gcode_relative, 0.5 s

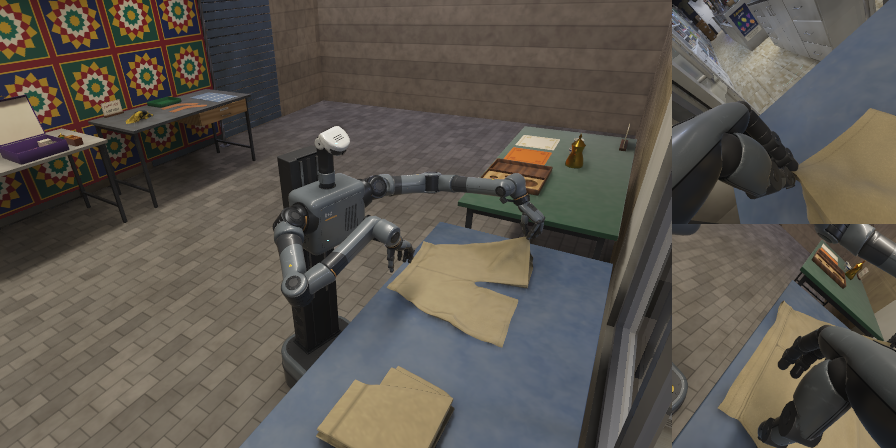R 375 53 133, 0 1 -100, -24 97 1, 63, tips 17 7 124, 27 86 125, 6 86 124, -16 86 121. L 623 564 137, 1 -6 -100, -100 -10 -1, 0, tips 13 -38 124, 24 -48 124, 6 -51 125, -13 -47 121. Base. Camera 1268 -963 1071, -67 55 -49, 65 76 -5

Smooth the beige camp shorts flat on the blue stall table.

T1 G91 G1 X0.0 Y0.0 Z0.0 A0.0 B0.0 C0.0 S62.3
T2 G91 G1 X0.1 Y-2.8 Z1.9
